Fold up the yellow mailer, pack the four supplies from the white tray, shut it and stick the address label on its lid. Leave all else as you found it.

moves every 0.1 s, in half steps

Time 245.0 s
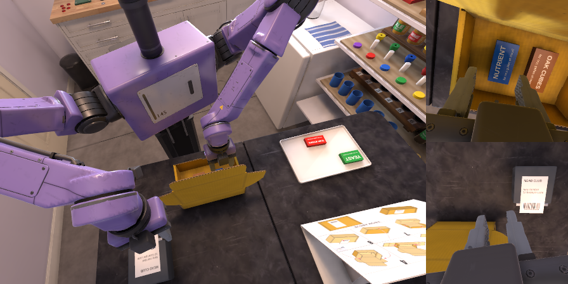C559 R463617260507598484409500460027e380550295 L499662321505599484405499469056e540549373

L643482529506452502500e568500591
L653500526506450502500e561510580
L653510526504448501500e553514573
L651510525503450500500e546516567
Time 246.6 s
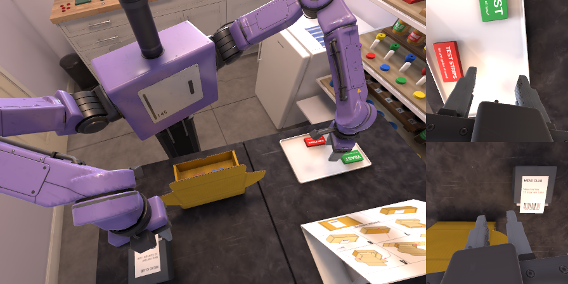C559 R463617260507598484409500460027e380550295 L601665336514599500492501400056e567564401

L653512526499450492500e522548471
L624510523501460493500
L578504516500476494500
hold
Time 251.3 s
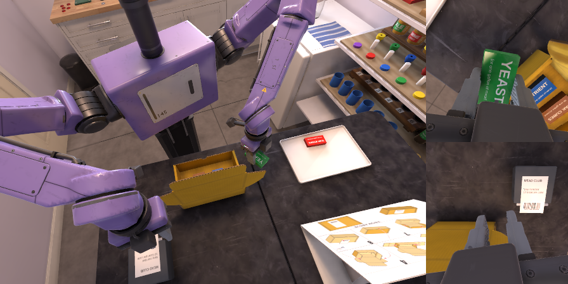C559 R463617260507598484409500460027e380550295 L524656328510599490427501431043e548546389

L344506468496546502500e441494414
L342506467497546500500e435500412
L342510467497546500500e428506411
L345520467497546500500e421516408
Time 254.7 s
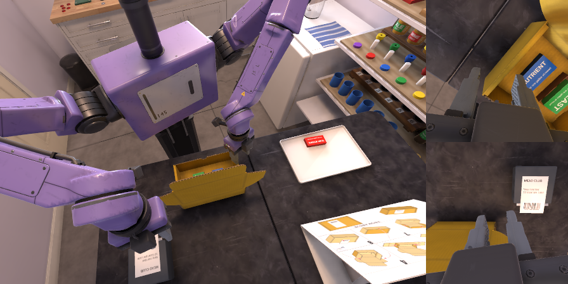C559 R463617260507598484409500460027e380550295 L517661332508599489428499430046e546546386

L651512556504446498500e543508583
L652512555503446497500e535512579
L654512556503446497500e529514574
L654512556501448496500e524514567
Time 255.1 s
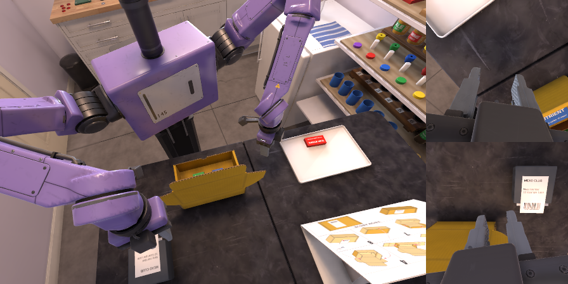C559 R463617260507598484409500460027e380550295 L540662340511599493450499413046e553548401

L654512556501448496500e522516558
L654512556501446496500e520518548
L654512556502446494500e519520539
L654512556502446494500e518522531
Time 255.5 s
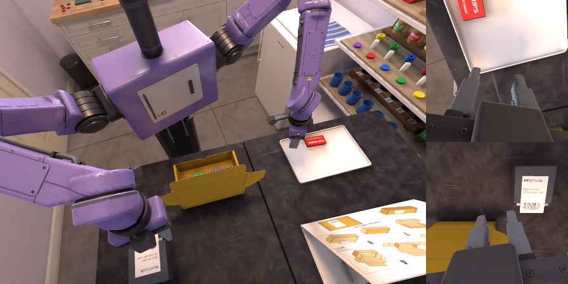C559 R463616260507598484409500460027e380550295 L569665350513599498483500401046e558551410

L654512556501446493500e520524522
L645512554501450493500e520524514
L604508540500464494500
L556504523
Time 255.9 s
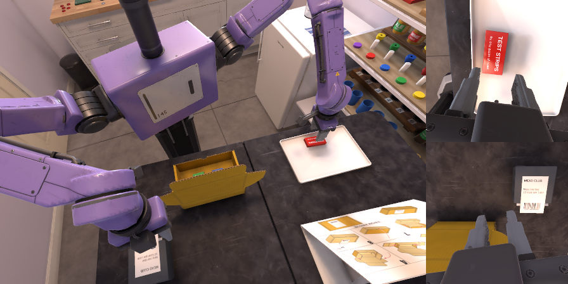C559 R463617260507598484409500460027e380550295 L593667358516599502511500401046e561556414

L519500508
hold
hold
L497540500501498498500
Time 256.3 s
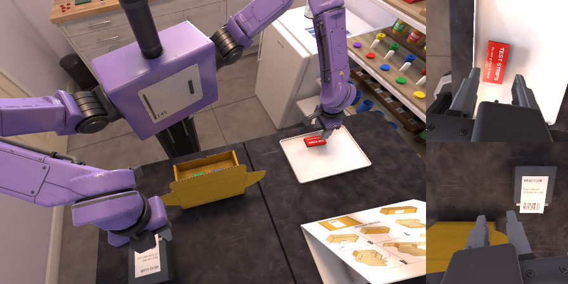C559 R463616260507598484409500460027e380550295 L596667359517599502514500401046e561556414

L497580500e525530458
L499596502500498500500e533542452
L504582501e530540465
L506558502e521530475
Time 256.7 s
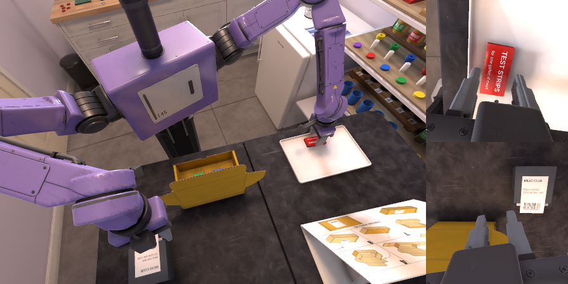C559 R463616260507598484409500460027e380550295 L596680359517598503515501401046e566561407

L506540502e514524483
hold
L502508501500500500484
L500502500
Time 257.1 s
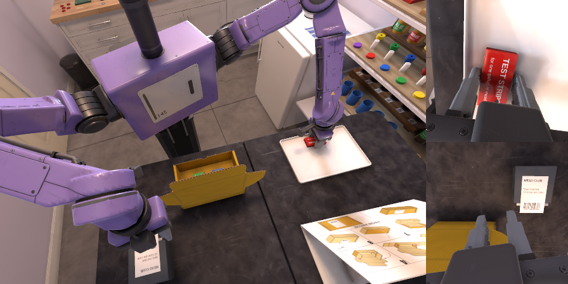C559 R463617260507598484409500460027e380550295 L596685359517598503515500401046e567564405

hold
hold
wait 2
L497494500
L493464499
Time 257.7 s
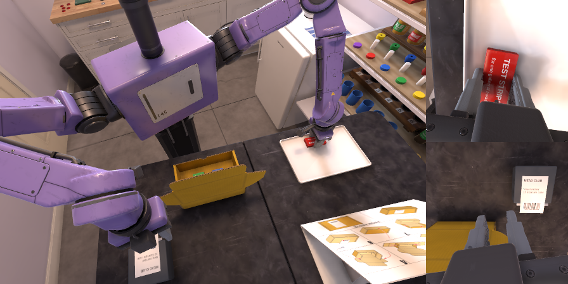C559 R463617260507598484409500460027e380550295 L596685359517599503515500401038e567564404

L488430498e475460533
L484402497e466450544
L481400497e463452544
L486428498e471466531
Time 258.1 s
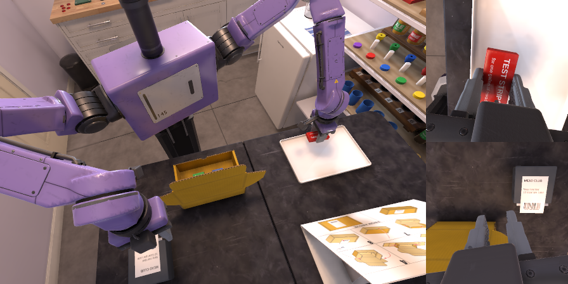C559 R463616260507598484409500460027e380550295 L594671358517598502515500401038e562557411

L493464499500500500490e486484514
L498490499e496496505
hold
hold
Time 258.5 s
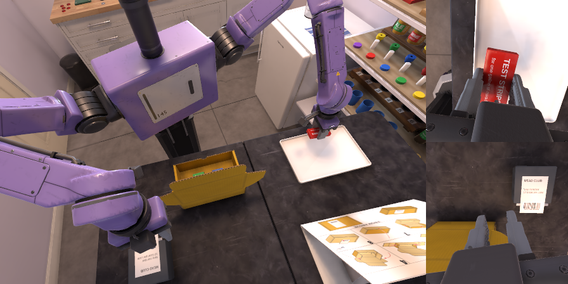C559 R463617260507598484409500460027e380550295 L593667358517598503515500401038e561555413

hold
hold
hold
L454486483502520501500
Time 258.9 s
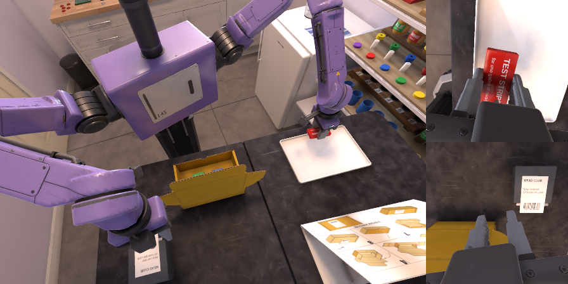C559 R463616260507598484409500460027e380550295 L593667358517598502515500401038e561555413

L409470465502540504500e481478505
L371458452502556504500e474472507
L361458448502558507500e478478505
L358462449500560506500e478480495
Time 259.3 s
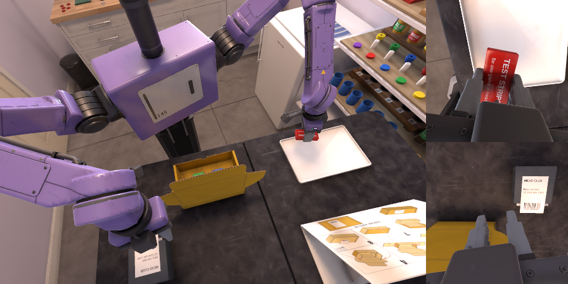C559 R463617260507598484409500460027e380550295 L575661352516599499489501401038e557550414

L359470447500560506500e484484484
L361478448500560506500e489486473
L361486448499558504500e491490458
L358492449499560504500e489490444
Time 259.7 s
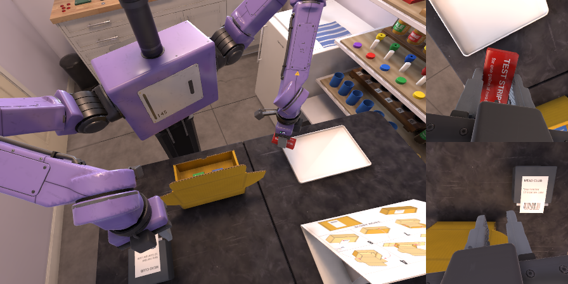C559 R463616260507598484409500460027e380550295 L551657343513599495455501411038e553547409

L356498447497560503500e485492430
L353502448499560502500e480494418
L352504446499560502500e474496410
L352506446496560502500e466498404
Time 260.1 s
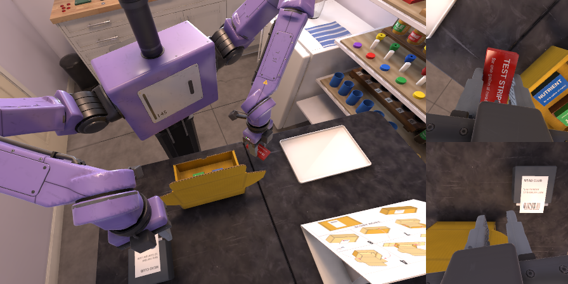C559 R463617260507598484409500460027e380550295 L527656335510599490427501432038e549545395

L353508445496562502500e460502401
L357520446496562502500e452510392
L366536445496560499500e444522386
L395564451496546499500e444534386
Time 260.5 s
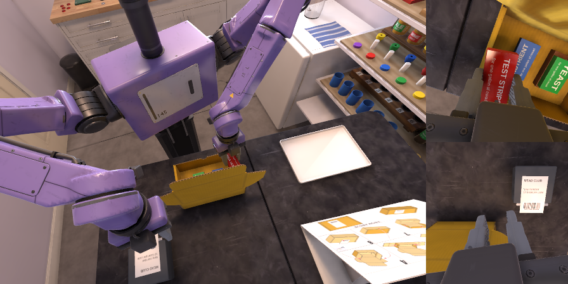C559 R463616260507598484409500460027e380550295 L503659326507599486408501462038e540546377

L430586459496532502500
L463590472497518503500
L487582481
L499564489
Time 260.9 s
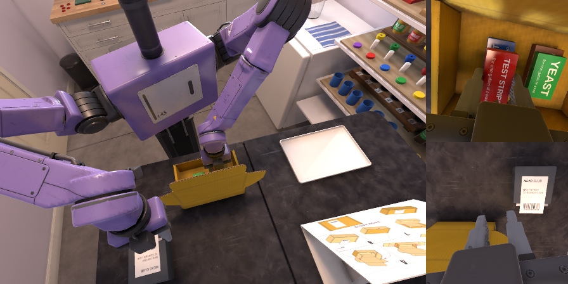C559 R463617260507598484409500460027e380550295 L493674320504599484403500476038e532553361

L502550491e485528464
L502530494e492518478
Le498510490
hold
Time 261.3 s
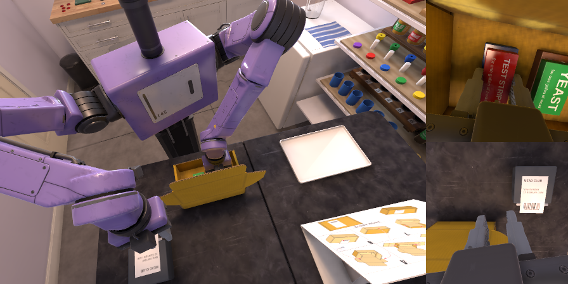C559 R463617260507598484409500460027e380550295 L494680319504599484403500476038e530557357

hold
L500500500500500500500
L500502500500500500515
L500502500500500500513
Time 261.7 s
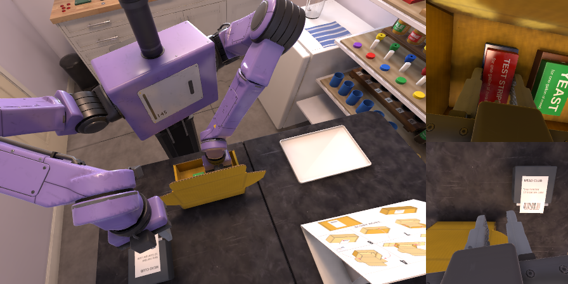C559 R463617260507598484409500460027e380550295 L494680319504599483403500476053e530557357

hold
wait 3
L499494502
L498470506
L497440510e519468539
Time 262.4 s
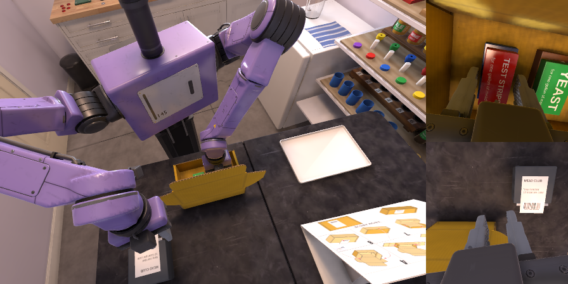C559 R463617260507598484409500460027e380550295 L494679320504599483403500476051e530556358

L497420513e526460556
L497412516e531460563
L496412517e527464564
L496416515e525470563
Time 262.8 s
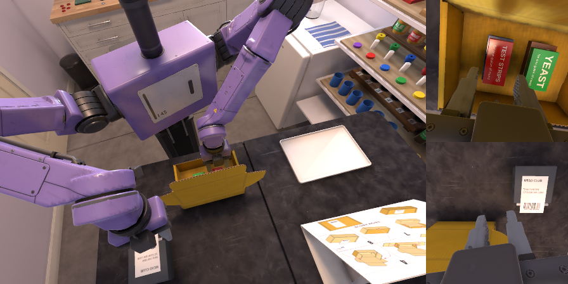C559 R463616260507598484409500460027e380550295 L493665322504598483403500476051e535549368

L497442510e517480543
Le509492521
hold
hold
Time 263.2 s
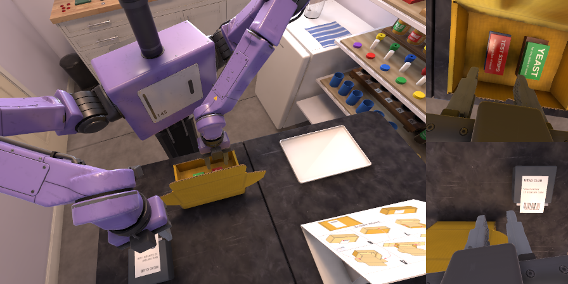C559 R463616260507598484409500460027e380550295 L493657323504598483403500476051e537547373

hold
hold
hold
B497500499
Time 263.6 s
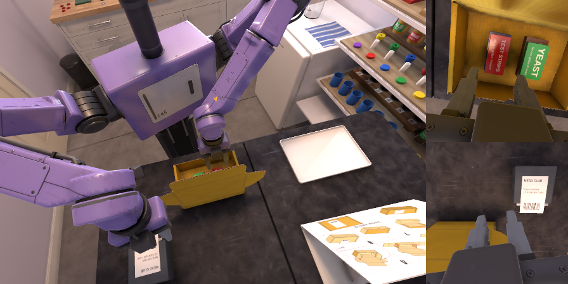C559 R463617260507598484409500460027e380550295 L493658323504599483403500476051e537547373

B487500496
B473500491
B459501485
B448501481
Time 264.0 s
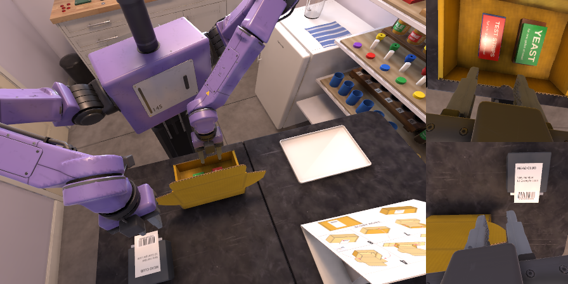C559 R453617269506599485407500462027e373550304 L485658332503599484402500479051e532547380

B441501480
B437501480
B437502478
B440501480
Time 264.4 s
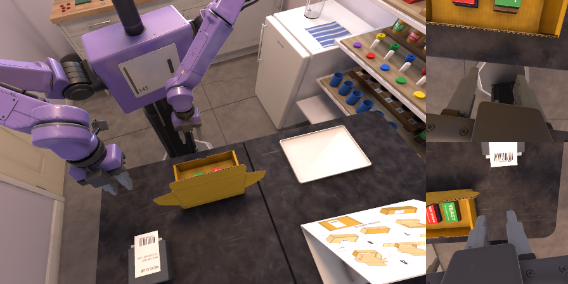C559 R431616292506598484405500468027e354550330 L467658352503599483401500485051e517547396

B447501484
B457501488
B470501490
B485500497
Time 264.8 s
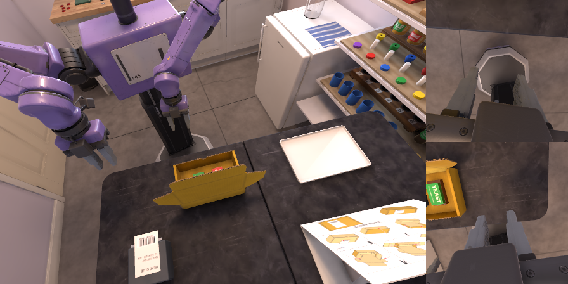C559 R419616308506598483404500471027e342550350 L456657366502598482401500488051e508547409

hold
hold
hold
hold
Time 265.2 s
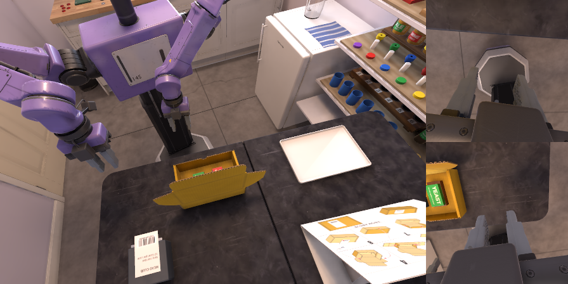C559 R420617306505599484404500471027e342550351 L458658364502599483401500488051e507547409

hold
hold
hold
hold
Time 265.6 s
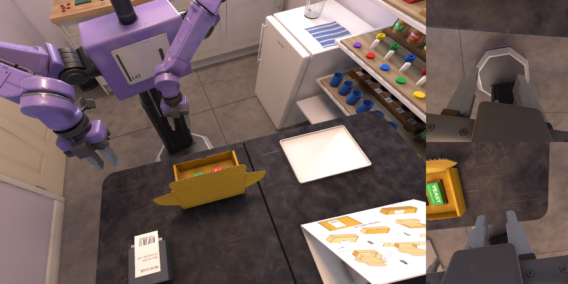C559 R420616307505598483404500471027e342550351 L457658365502599483401500488051e507547410

R518510488503476502500 L518460469503518499500
R532516480504452505500 L534418444504538498500
R545522475504434505500 L554390421506552499500e591538536
R552524472504430505506 L572390415506556499483e582544527
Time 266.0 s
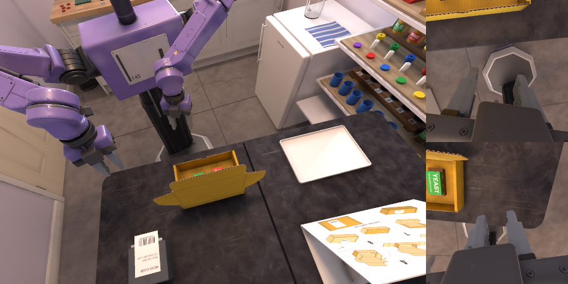C559 R424619304507599487413499451027e345552346 L461647358500599484400501505051e516549413

R551524469505430503500 L589402415506558499500e572548521
R550524468503430502500 L601414415504558501500e561548513
R546524470503430499500 L612430420503558499500e551550507
R546522473503430499500 L621440424503558499500e543550500
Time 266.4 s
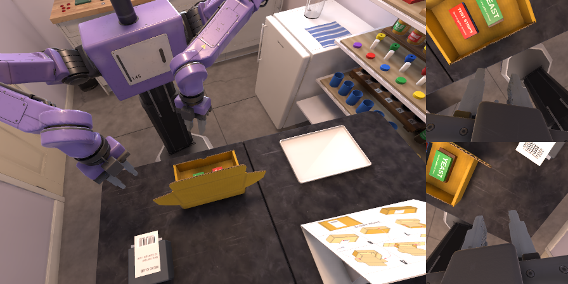C559 R433623298509599494445500416033e352558338 L479630341494599488409500542034e528558416

R549522472502428497500 L629448426503558499500e533548493
R550522471502428497500 L633454427502556501500e523546484
R548524470501428496500 L636460426502556501500e512544474
R548524470501430496500 L633466424499556502500e500544460
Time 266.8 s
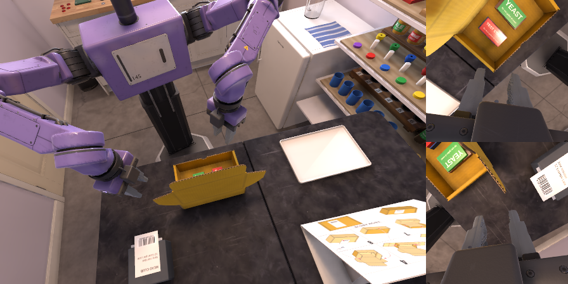C559 R442627292512599500485502401033e359566332 L502622328490599492429498570034e532566413

R547524471499430494500 L630484422499556502500e489550443
R545522472500434493500 L624508416496556502500e475560424
R532516480499452494500 L611546414496556502500e462574408
L591574419496554502500
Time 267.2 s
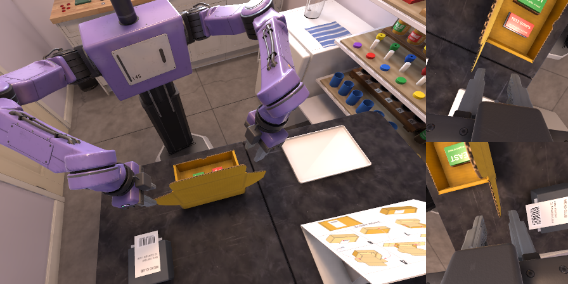C559 R449631288515599505520502402033e367573327 L523624314485599496456497590034e529576402

L556566443497538501500
hold
hold
hold
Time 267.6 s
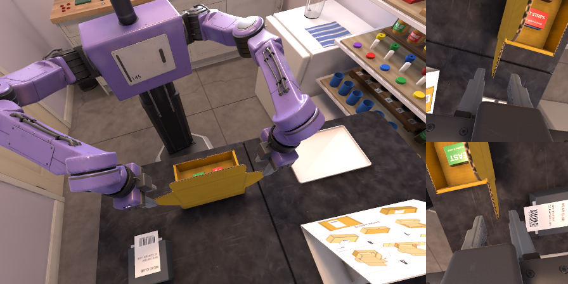C559 R449631288515599505522501402033e368573327 L527631308484599497468498595034e522584392

L500500500
hold
hold
hold
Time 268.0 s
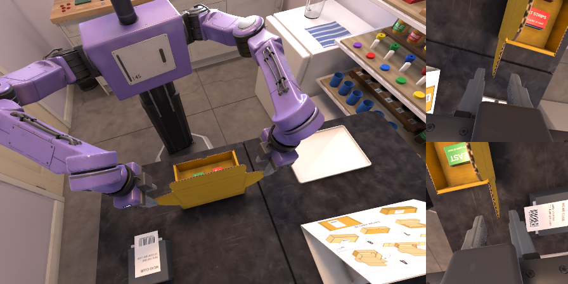C559 R449631288515599505522501402033e368573327 L528631308485599496468498595034e522584393

R500500500 L497498501
R500500500 L497498501
hold
hold
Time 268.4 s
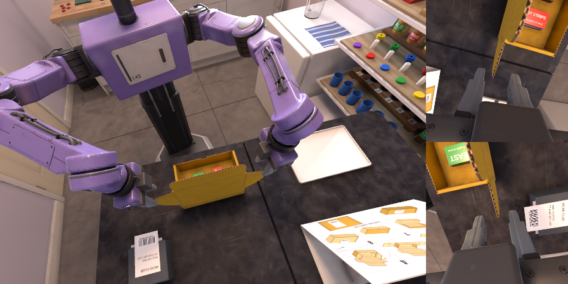C559 R449631288515599504521501402033e368573327 L527631308485599496468499595034e522584392

hold
hold
Le506520499
Le508534495
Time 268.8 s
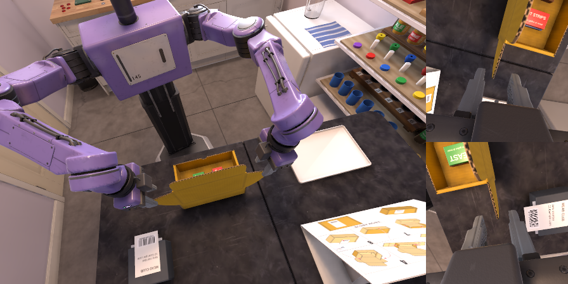C559 R449631288515599505521501402033e368573327 L527631308485599496468498595034e522585392

L500500500500500500500e507538497
Le503536495
Le500534493
Le498534492
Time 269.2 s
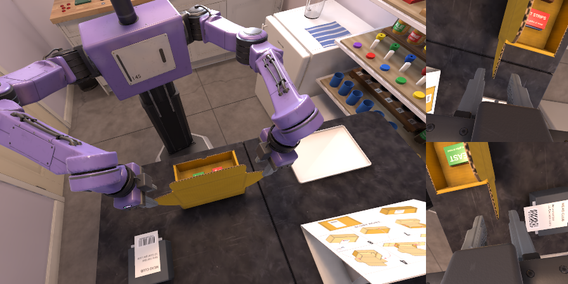C559 R449631288515599504521501402033e368573327 L527631308484599496468498595034e523591391

Le495536492
Le492538490
Le489538488
Le487532487
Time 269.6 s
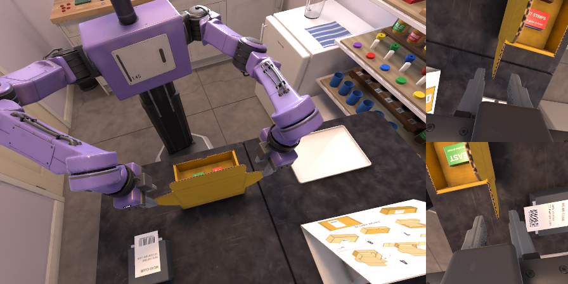C559 R449631288515599504521501402033e368573327 L527631308484599496468499595034e522598390

Le486530489
R500500500 Le486526489
hold
hold
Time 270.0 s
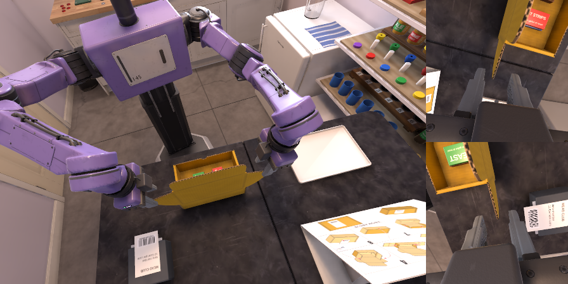C559 R449631288515599504521501402033e368574327 L527631308484599496468498595034e520602388

L502500501
hold
hold
hold
Re497506493
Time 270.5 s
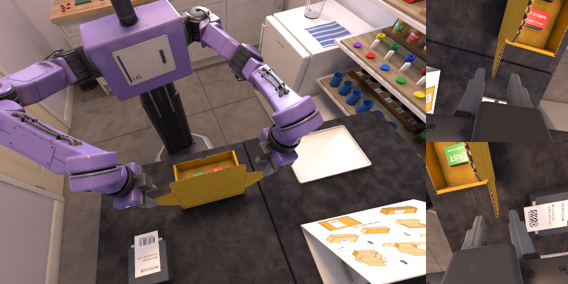C559 R449631288515599504521501402033e368574327 L527631308485599496468498595034e520602388

Re494524487
Re490542482
Re493556481
Re495560482
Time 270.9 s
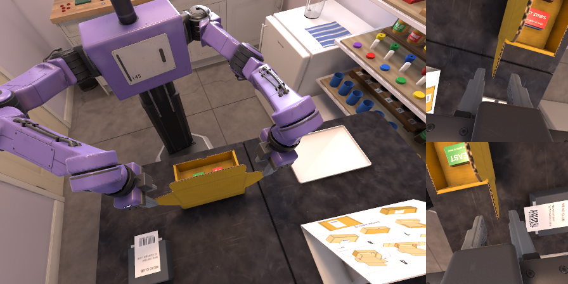C559 R449631288515599505521501402033e367579325 L527631308485599496468498595034e520602388

R500500500e498562484
Re499562487
Re505562489
Re504548493
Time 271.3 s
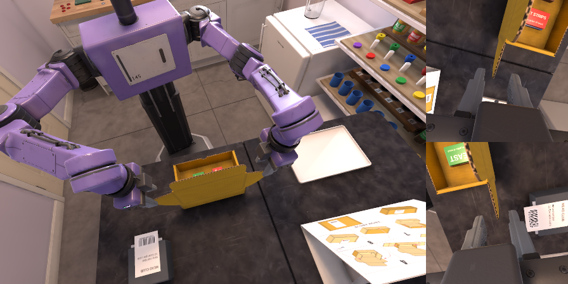C559 R449631288515599505522501402033e367590322 L527631308485599496468498595034e520602388

hold
hold
hold
R503518507498502499500 L497520501498498499500
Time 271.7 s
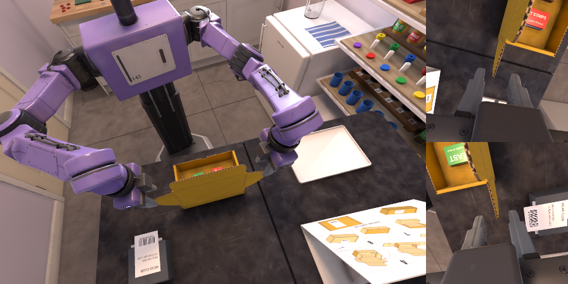C559 R449631288515599504521501402033e367593322 L527631308485599496468498595034e520602388

R505538510497504498500e487522498 L494540498496498499500
R506546509e492528497 L494550498496498499500
R507542504 L495544497e514524511
R506534502500502500500 L497536498e512510510
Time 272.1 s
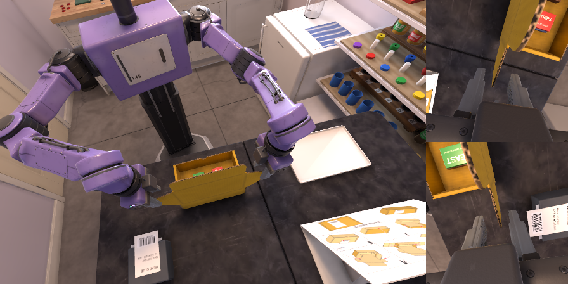C559 R450637289516599503520500402033e366597322 L527637308485599494467500594034e522607390

R503530502 L496530499
R502520501 L496520499
R501510503500500500466 L497510501500500500466
hold
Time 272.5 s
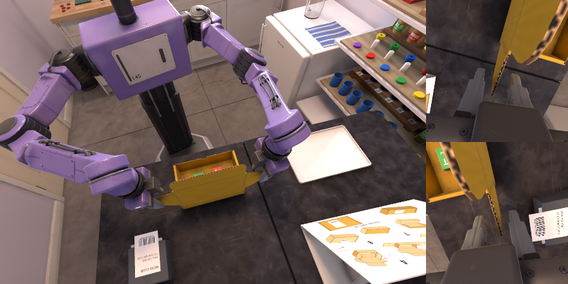C559 R450641289516599503519500402031e366599321 L526642307485599494467501594029e523608391

hold
R500500500
hold
hold
R499500502500504500500 L500500500498494499500
